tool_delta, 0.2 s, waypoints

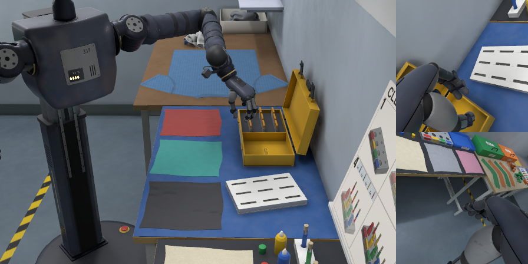R -530 585 1004, 0 100 0, 64 0 -76, 96, tips 15 -12 123, 21 106 124, 4 106 125, -13 107 122, -28 104 102. L 139 732 1446, 1 100 -2, -85 2 52, 28, tips 15 -25 125, 24 -69 125, 6 -68 126, -10 -40 66, -21 -39 59. Base. Camera 946, -1 48 88, 100 1 0

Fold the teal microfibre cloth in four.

R500502501500500500500 L500498501500500500501t500501500m500500500r500500500l500500500 B501500522
